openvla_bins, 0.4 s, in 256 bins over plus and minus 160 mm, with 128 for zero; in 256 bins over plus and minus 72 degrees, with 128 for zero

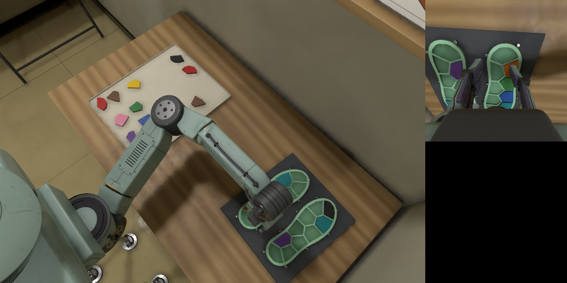R 141 235 877, 1 40 91, -64 -70 32, 53. Base. Camera 962, 0 -40 -91

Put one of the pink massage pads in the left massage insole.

54 76 150 129 111 90 116 128 128 128
